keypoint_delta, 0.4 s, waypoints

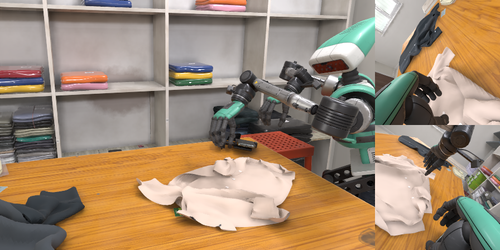R 341 334 1240, -17 97 -15, -92 -21 -34, 40, tips 15 19 125, 21 74 126, -1 74 128, -13 75 121, -27 77 109. L 127 351 1056, 5 99 -16, 90 3 44, 36, tips 15 -21 125, 21 -72 125, 4 -72 125, -12 -73 121, -27 -74 109. Camera 484, 0 27 96, 100 -1 0

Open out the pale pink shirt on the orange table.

R500500500496499498504501502t500500500i500500500m499500500r500500501 L522502506506498501506500501t500500500i500500500m500500500r500500500l500500500
